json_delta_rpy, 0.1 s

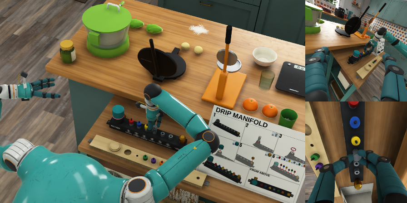R 533 -106 884, 12 -2 -99, 99 1 12, 9, tips 0 -14 144, 12 11 146, -12 13 146. L 406 301 1054, 65 -75 -14, -68 -65 33, 126, tips 0 75 145, 12 -74 147, -12 -74 147. Base. Camera -696 -577 2365, 66 26 -71, 40 -92 3

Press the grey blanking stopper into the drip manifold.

{"right": {"position": {"x": -0.2, "y": 0.7, "z": -4.1}, "grip": 0.00}}
